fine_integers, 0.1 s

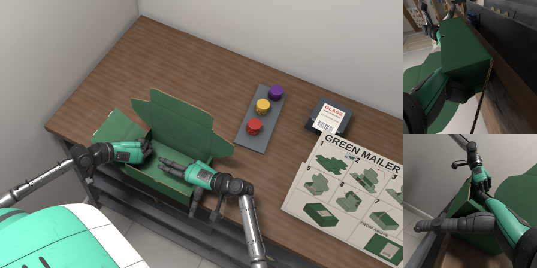R 481 38 9, 5 39 -92, 1 92 39, 96, tips 102 -13 81, 27 146 94, 4 156 100, -9 28 83, -16 31 74. L 527 210 43, 87 4 -49, -4 100 -1, 0, tips 13 -37 124, 27 -49 125, 7 -50 124, -10 -43 56, -22 -41 51. Base. Camera 39 -180 1124, 48 19 -85, 45 -89 5
48094,3801,915,342,30270,6208,9600,10207,-1297,8062,2693,14621,9380,391,15574,9951,-873,2795,8279,-1562,3134,7357,52682,21015,4313,-504,20862,208,0,1257,-3745,12399,2681,-4866,12506,694,-5022,12367,-1048,-4302,5623,-2196,-4146,5090,0,0,0

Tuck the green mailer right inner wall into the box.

48409,3219,61,684,30596,5724,9600,10177,-1284,8137,2689,14638,9390,398,15678,9805,-871,2545,7639,-1571,2941,6996,52943,20801,4413,-285,20642,78,0,1803,-6792,10908,1894,-3495,11831,520,-4062,11804,-1069,-4328,5613,-2157,-4147,5085,2,-1,-1
